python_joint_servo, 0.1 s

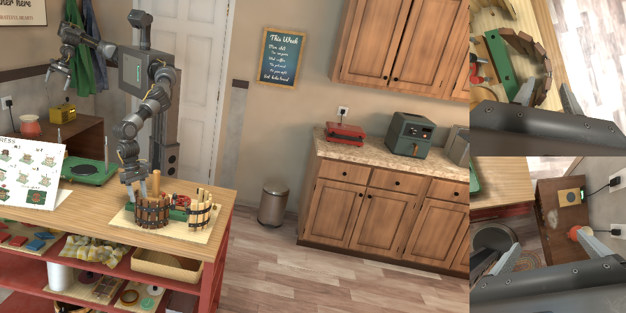R joints 119 53 -107 139 -84 -4 -46, 446 -340 387, 33 -7 -94, 61 -75 27, 110. L joints 79 56 -112 45 -64 -5 3, 486 733 151, -6 37 -93, 99 14 -1, 50. Torso joints 929. Base. Camera 1130 1862 908, -67 -63 -38, -72 68 13
right.servo_j([2.070, 0.924, -1.865, 2.424, -1.462, -0.069, -0.809])
right.gripper.move(0.110)
left.servo_j([1.375, 0.969, -1.951, 0.787, -1.117, -0.094, 0.045])
left.gripper.move(0.050)
torso.move(0.929)
base.move(0.000, 0.000, 0.000)

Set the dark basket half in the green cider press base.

left.servo_j([1.359, 0.961, -1.952, 0.767, -1.102, -0.084, 0.039])
